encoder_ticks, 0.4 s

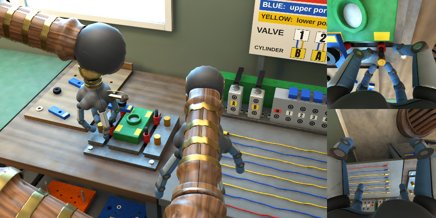R joints 46 67 -90 111 68 -98 -27, 620 -163 223, 0 0 -100, 0 100 0, 195, tips 0 -110 179, 109 0 179, 0 109 179, -109 0 179. L joints -41 83 130 123 -59 -62 3, 457 335 63, 0 0 -100, 10 -99 0, 73, tips 0 57 179, 27 1 179, 0 -35 177, -27 0 179. Torso joints 516. Base. Camera 328 -757 952, 25 75 -61, 94 -34 -3
2576,2807,1022,3308,2821,934,1739,195,0,-110,179,109,0,179,0,109,179,-109,0,179,1587,2987,3529,3447,1382,1342,2077,73,0,57,179,27,1,179,0,-35,177,-27,0,179,516,0,0,2048

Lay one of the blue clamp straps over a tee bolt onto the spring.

2576,2807,1022,3308,2821,934,1739,195,0,-110,179,109,0,179,0,109,179,-109,0,179,1588,2986,3529,3447,1382,1341,2076,82,0,57,179,27,1,179,0,-45,179,-28,0,179,516,0,0,2048
